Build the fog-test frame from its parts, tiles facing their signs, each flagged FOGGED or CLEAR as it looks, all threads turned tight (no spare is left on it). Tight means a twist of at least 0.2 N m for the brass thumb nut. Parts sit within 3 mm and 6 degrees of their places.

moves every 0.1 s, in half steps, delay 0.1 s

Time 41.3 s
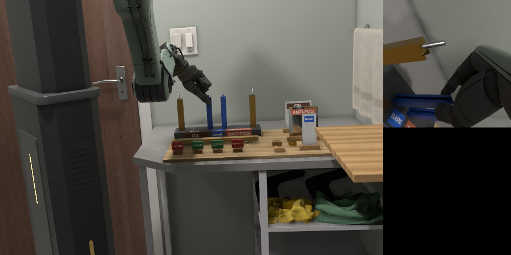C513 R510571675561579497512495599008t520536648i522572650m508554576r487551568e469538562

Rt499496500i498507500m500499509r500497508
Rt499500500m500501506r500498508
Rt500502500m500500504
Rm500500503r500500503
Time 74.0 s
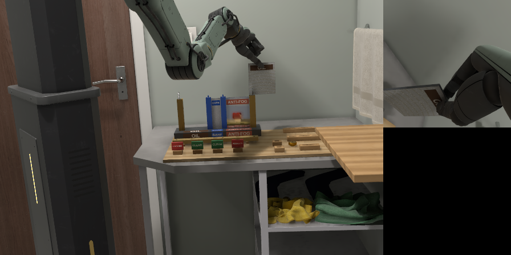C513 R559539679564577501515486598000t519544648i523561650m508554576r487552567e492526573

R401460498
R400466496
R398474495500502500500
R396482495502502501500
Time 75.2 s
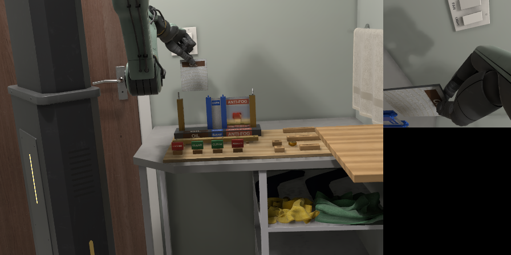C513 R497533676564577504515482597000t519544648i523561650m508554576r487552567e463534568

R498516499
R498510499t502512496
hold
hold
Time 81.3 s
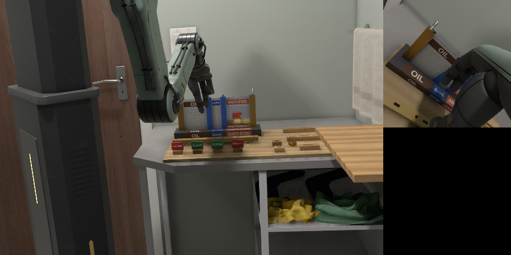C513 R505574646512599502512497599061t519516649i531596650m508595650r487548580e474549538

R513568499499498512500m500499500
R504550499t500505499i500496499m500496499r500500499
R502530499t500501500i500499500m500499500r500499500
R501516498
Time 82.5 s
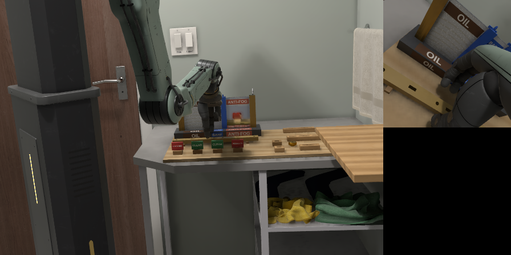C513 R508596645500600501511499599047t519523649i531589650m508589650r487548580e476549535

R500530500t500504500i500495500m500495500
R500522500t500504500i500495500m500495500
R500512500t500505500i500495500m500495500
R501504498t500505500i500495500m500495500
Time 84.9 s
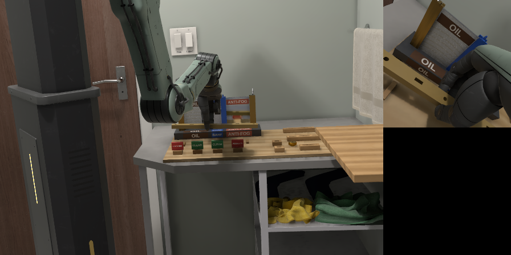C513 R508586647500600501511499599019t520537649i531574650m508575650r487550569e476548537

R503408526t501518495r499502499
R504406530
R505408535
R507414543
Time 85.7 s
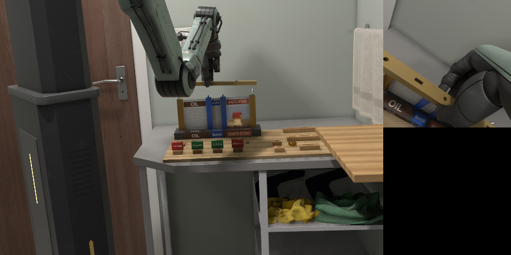C513 R511552666500600501511499599019t519537649i531574650m508575650r486552567e485536562

R506520547
R503528526
R502524509
R499516502
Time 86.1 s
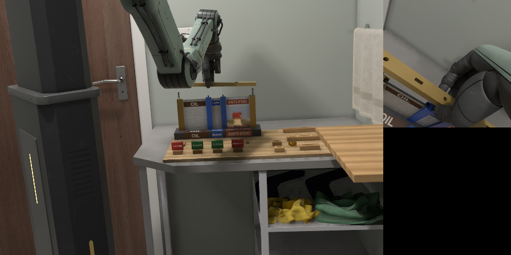C513 R512555674500600500511500599019t519537649i531574650m508575650r486552567e486531569

R500508500
hold
hold
hold
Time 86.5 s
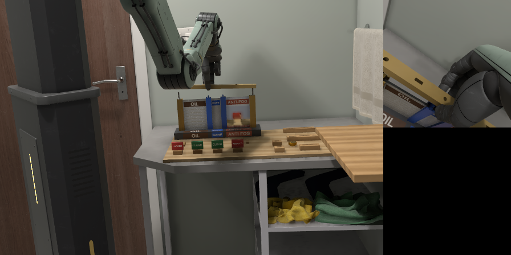C513 R512557675500600501511499599019t519537649i531574650m508575650r486552567e486532568

R500500500501500496500
R498500499502500494500
R498500499502500494500
R500500500502500494500
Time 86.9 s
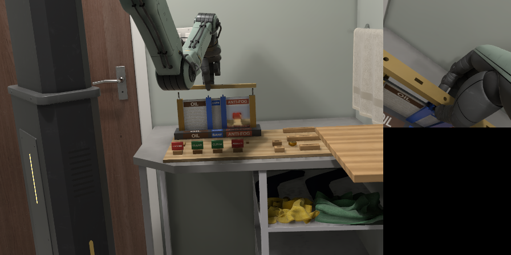C513 R512557675503600502511498599019t519537649i531574650m508575650r486552567e485532568

hold
hold
hold
R501500498m500491496
R501504498
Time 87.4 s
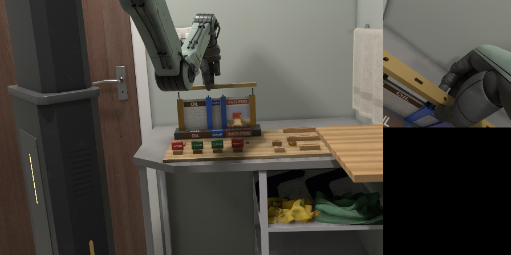C513 R512557675505600502510497599019t519537649i531574650m508575650r486552567e485533567

R500510500
R500510500
R500508500
R500508500
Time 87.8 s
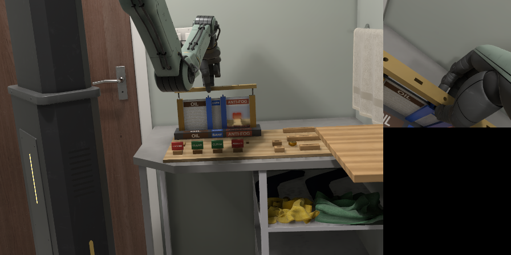C513 R512559675505600502510497599019t519537649i531574650m508575650r486552567e485533567

R498510499
R499510498
R501510498
R500510500
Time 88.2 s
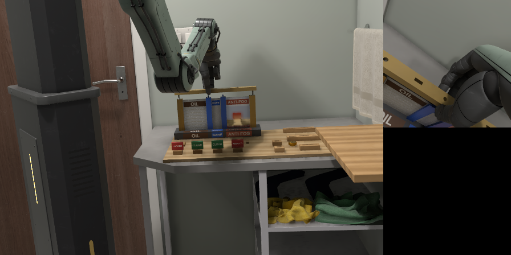C513 R512561674505600502510497599019t519537649i531574650m508575650r486552567e484534566

R500510500
R500508500
R500508500
R500508500
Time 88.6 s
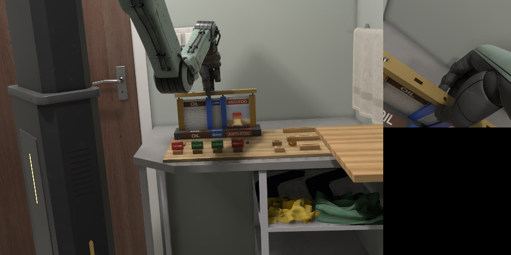C513 R512563675505600502511497599019t519537649i531574650m508575650r486552567e484534566

R500508500
R500508500
R500508500
hold
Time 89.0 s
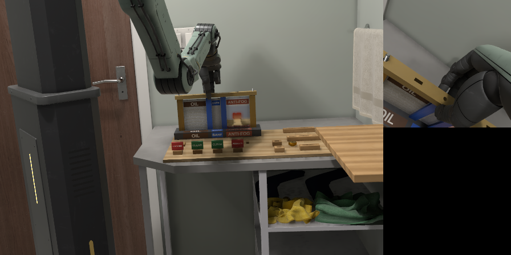C513 R512566675505600502510497599019t519537649i531574650m508575650r486552567e484534565

hold
Rt502513497i499493498m499493497
Rt501504499i500498499m500498499
Rt500499500i500501500m500501500
hold
Ri500501500m500501500
Rt500499500i500501500m500501500
Rt500497500i500503500m500503500
Rt500493500i500507500m500507500r500498503
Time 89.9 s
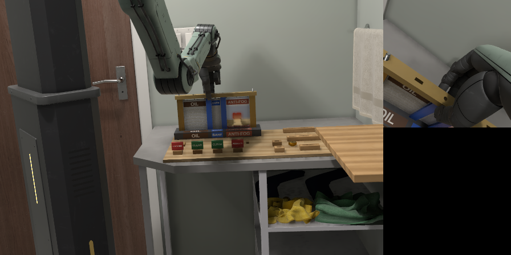C513 R512566675505600502510497599024t519534649i531576650m509577650r486552567e484534565

Rt500493500i500507500m500507500r501497507
Rt500496500r501497508
Rr501498508
hold
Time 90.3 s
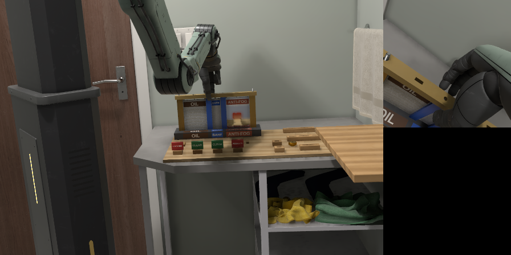C513 R512566675505600502510497599037t519528649i531583650m509584650r487549575e484534565

Rr500500504
hold
hold
R500484500
R501466498
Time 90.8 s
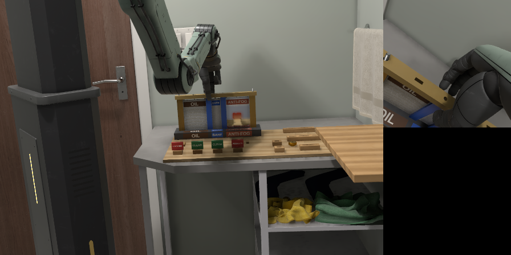C513 R512566675505600502510497599037t519528649i531584650m509584650r487549580e484534565

R501450488
R500446477
R502460471
R502480471
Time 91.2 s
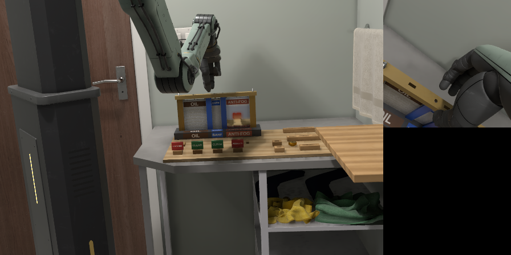C513 R512556672505600503510497599037t519528649i531584650m509584650r487549580e484534566

R500494484
hold
R500500500
hold
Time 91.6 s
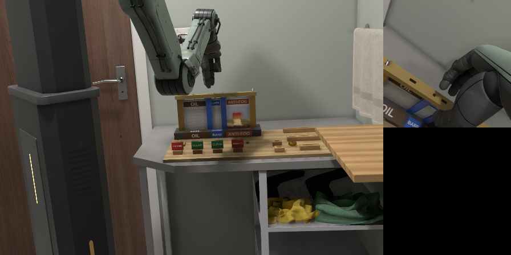C513 R512553668505600503511497599037t519528649i531584650m509584650r487549580e484535564

Ri499501500
Rt500496501i499507502m499495497
Rt500484502i496520503m498480484
Rt500470501i495532501m498472464
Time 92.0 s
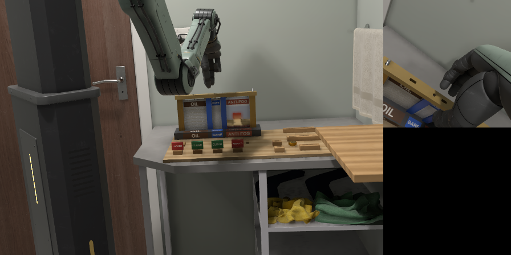C513 R512553668505600502510497599040t519526649i530588651m508581648r487549580e485535564

Rt501468499i492529498m500477453
Rt500474496i493521495m501489463
Rt500486497i494510497m501496479
Rm501497492
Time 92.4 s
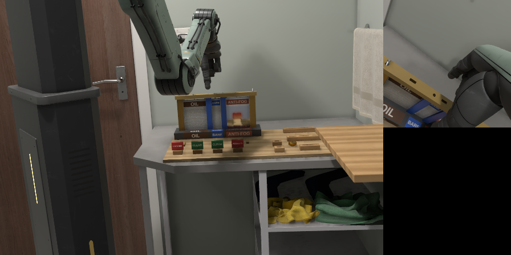C513 R512553668505600502510497599078t520490648i522621650m507554598r487549580e485535564

Rm500499493
hold
hold
hold
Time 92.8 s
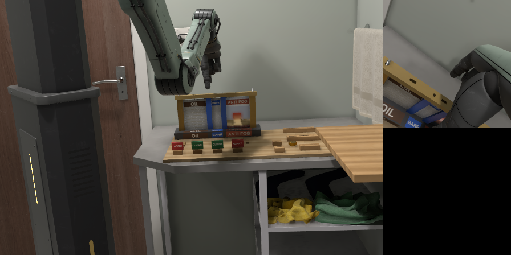C513 R512553668505600502510497599083t519487647i520625648m508552590r487549580e485535564

R501500498t500504501i500498501
R500500485500496500500t500508502i500490502
R501504467499490502500t500511501i500487502
R500510446499484502500t500512500i500486500
R498518429499478502500t500510500i500489500
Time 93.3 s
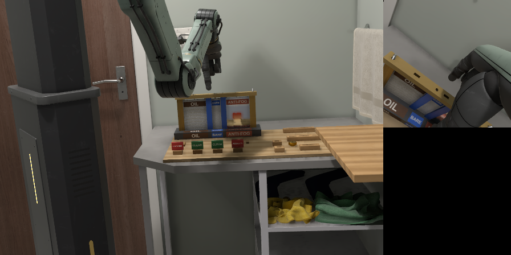C513 R512554663504600502505497600068t519496649i520613650m507552590r487549580e485536561

R501536419497472503500t500509500i500490500
R502554418495468503500t500510500i500490500
R504570424495466503500t500511500i500490500
R505582435497466503500t500510500i500496500
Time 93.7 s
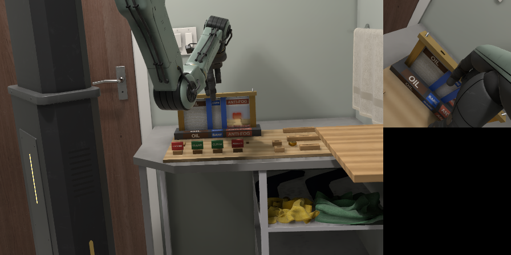C513 R512563646502600502483499599049t519509649i520600650m507552590r487549580e485543549

R506588448497468503500t500503500i500497500
R505590460497472503500t500503500
R503582472498480501500t500501500i500497500
R502568484498490499500t500507499i500491499m500500497r500500498
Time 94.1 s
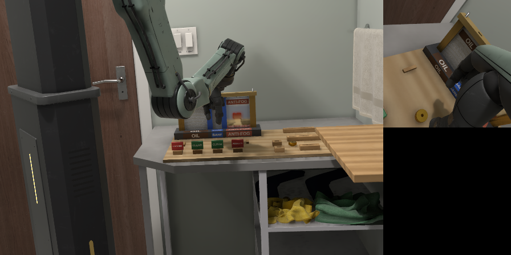C513 R513585634500600500460500592039t519516649i520596650m507552590r487549580e484547539

R500548494500496500500t500501500i500499500m501500500r499500500
R501530498i500502500m500500501r500500501
R501516498500500500500t500498500r500500501
R500508500
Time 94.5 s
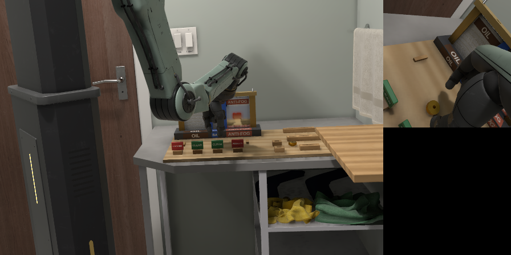C513 R513592633500600500458500591037t519517649i520594650m508552589r486549580e483547537

hold
hold
hold
R501512498t500504500i500497500
R501524498t500506500i500495500
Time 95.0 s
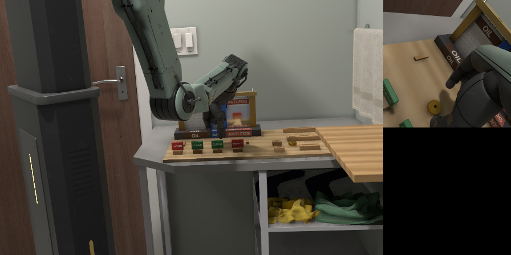C513 R513593634500600500458500591038t520517648i520595650m508552590r487549580e483547537

R502530501
R502532501t500504500i500495500
R500528500t500503500i500495500
R500522500t500503500i500495500
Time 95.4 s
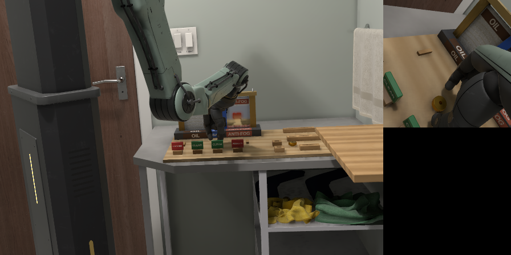C513 R513599633500600500458500591030t520523649i520590650m508552590r487549580e483548537

R500512500t500503500i500495500
Rt500504500i500495500
Rt500504500i500495500
Rt500504500i500494500
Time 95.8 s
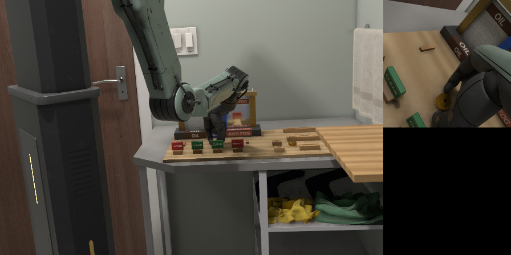C513 R513602633500600500458500591024t520526649i520585650m508552590r487549580e483548537

Rt500504500i500494500
Rt500504500i500494500
Rt500504500i501493500
Rt500504500i501493500
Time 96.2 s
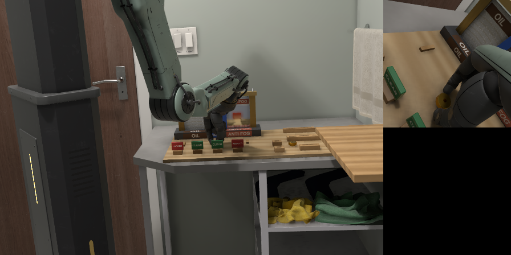C513 R513602634500600500458500591017t520531649i520580651m508552590r487549580e483548537

Rt500504500i501492499
Rt500504500i501492499
Rt500502499i501494498
Rt500507498i501490497m500500497r500500498
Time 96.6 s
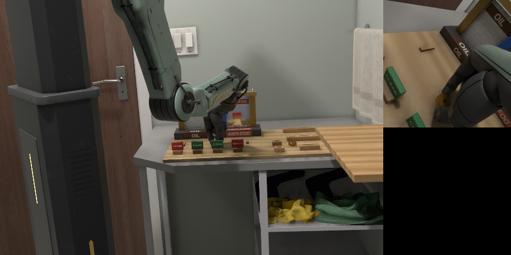C513 R513602634500600500458500591012t520534649i521576651m508552590r487549580e483548537

Rt501512497i502486496m500499496r500500496
Rt501514496
R500500500m500500496r500500496
R500488500i502487496m500500496r500500497
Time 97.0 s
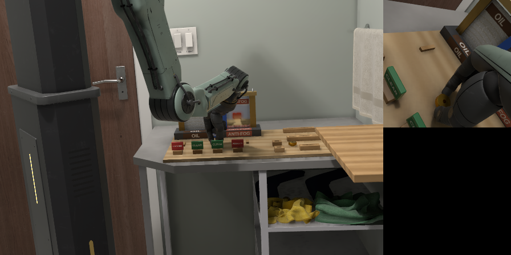C513 R513602633500600500458500591009t520535648i521574650m508552586r487549576e483548537

R500472500r500500497
R497456505i502486496m500500496r500501497
R491444512500502500500
R483434524m500500496r500501497
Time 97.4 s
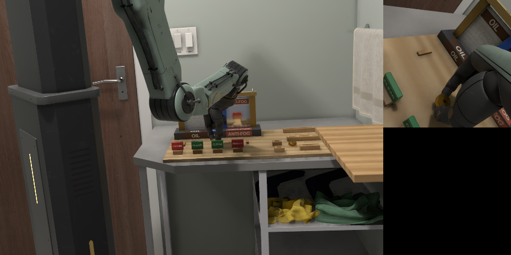C513 R513597634500600500458500591009t520535648i521574650m508552582r487549573e483548537

R476424535498504499500
R470420542498506499500m500500497r500501497
R467418545500506500500
R467418547500506500500m500501498r500501498
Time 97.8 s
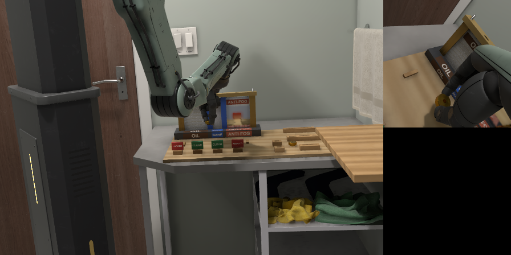C513 R508580641501600500461500592010t520535648i521574651m508552578r487550569e483546543

R466418551499506502500
R463422554499506502500
R460426556500508500500
R457432561502508501500
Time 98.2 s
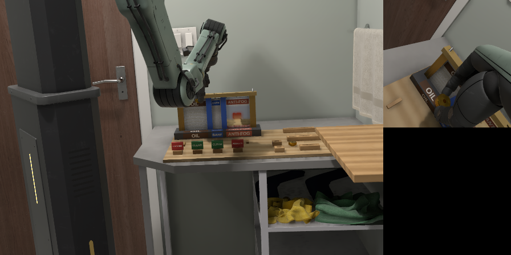C513 R500562652500600499466501594010t520535648i521574651m508553576r487551568e484541554

R451442566502506501500
R450460569500506500500
R452480572500506500500
R460506562502506501500
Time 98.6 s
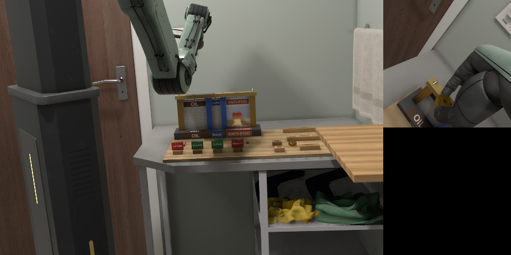C513 R488549669500600499472501596010t520535648i521574651m508553576r487551568e481532570

R472526544
R486530521502502501500
R496524507
R500518500
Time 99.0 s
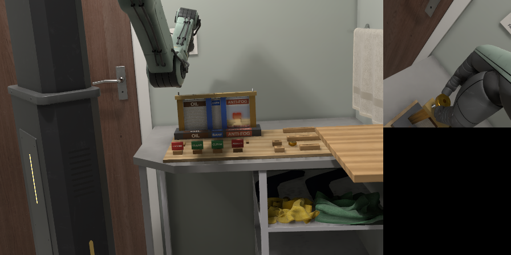C513 R483553677500600499474501597010t520535648i521574651m508553576r487551568e479530572

hold
hold
hold
R500502500
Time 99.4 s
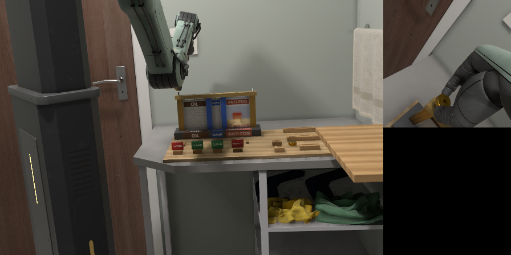C513 R483556677500600500474500597010t520535648i521574651m508553576r487551568e478531571

R502506501502500499500
R501508502
R499508502502500499500
R500508500
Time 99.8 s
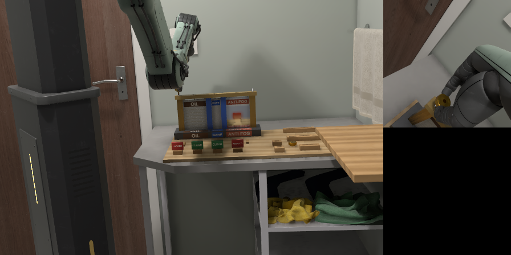C513 R483557678501600501474499597010t520535648i521574651m508553576r487551568e478531571

R501508498
R501508498
R500508500
R500508500
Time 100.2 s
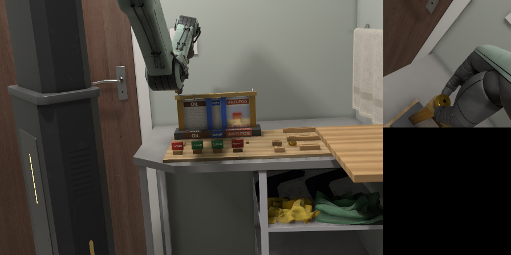C513 R483559677501600501474499597010t520535648i521574651m508553576r487551568e478532570

R500508500
R500506500
hold
hold
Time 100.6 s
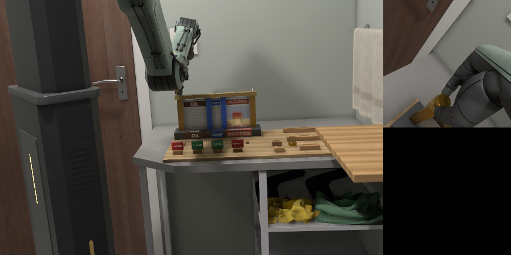C513 R483560677501600502474499597010t520535648i521574651m508553576r487551568e478532570

Rt501506498i501493498m500500501r500500501
Rt500496500i500504500m500500503r500499502
Rt498496500i502505500m500500504r500499503
Rt492498500i507503500r500499503
Rt486502500i513498500m500500503r500500503
Rt484507500i515493500
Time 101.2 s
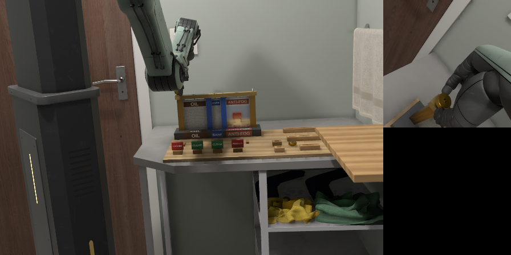C513 R483561677501600501474499597015t518531648i523578651m508553580r487550570e478532569

Rt489509500i510491500m500500502r500500502
Rt498510500i502490499m500500502
Rt507512499i495487497
Rt511513499i493486496r500500501
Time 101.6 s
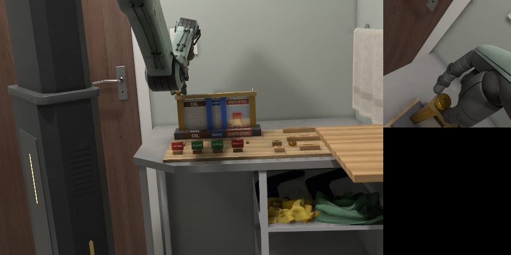C513 R483561677501600502474499597003t503539648i538569651m508553583r487550573e478532570

Rt512508499i494491497m500500501
hold
Rt512507498i494492496r500500501
Rt512508498i493491496
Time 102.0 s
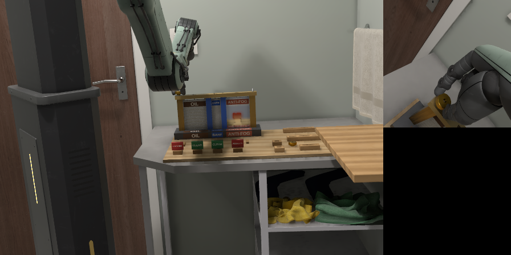C513 R483560677501600502474499597000t507541648i535567651m508553584r487550574e478532570

Rt513509497i493491495
Rt513510497i493490496
Rt512512496i494489495
Rt511513496m500500501
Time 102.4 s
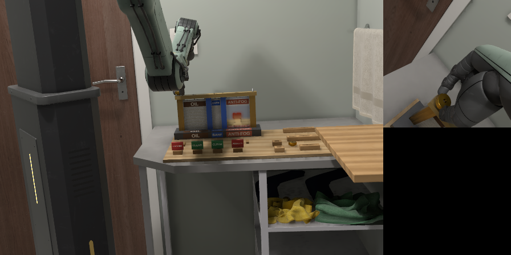C513 R483561678501600502474499597007t512537648i528572651m508553584r487550575e478532570

Rt510514496i498487496
Rt504499500i498501500
Rt502496500i499504500
Rt500495500i500504500
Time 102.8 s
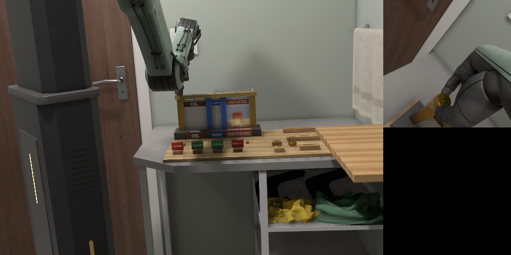C513 R483561678501600502474499597010t519535649i522574651m508553585r487550575e478532570

Rt495497500i504503500
Rt489501500i511499500
Rt484506500i514494500
Rt486509500i513492500
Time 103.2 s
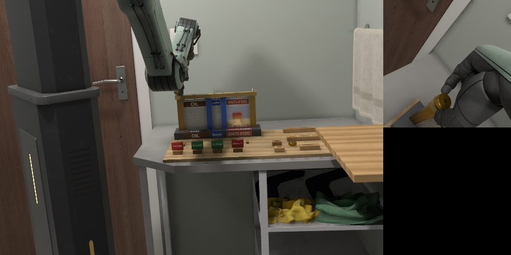C513 R483561677501600502474499597016t515531649i526578651m508553585r487550575e478532570

Rt494510499i505491499
Rt504512499i498489498
Rt511513498i493486496
Rt513508499i494490497
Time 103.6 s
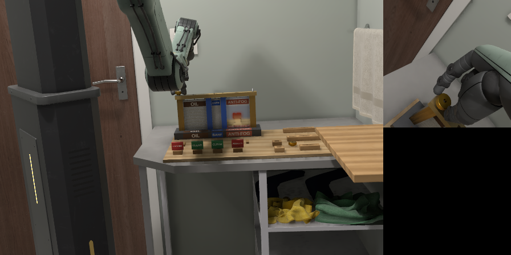C513 R483561677501600502474499597000t503541648i537567650m508553585r487550575e478532570

Ri494491497
Rt512507499i494491496
Rt512508498i494491496
Rt513509497i494491495
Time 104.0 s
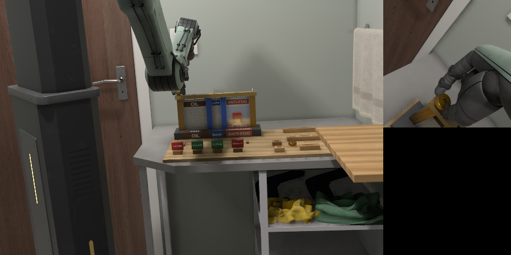C513 R483560678501600502474499597002t507540648i534568651m508553585r487550575e478532570

Rt514510497i493490496
Rt514511497i493489496
Rt513512497i494488496
Rt512514496
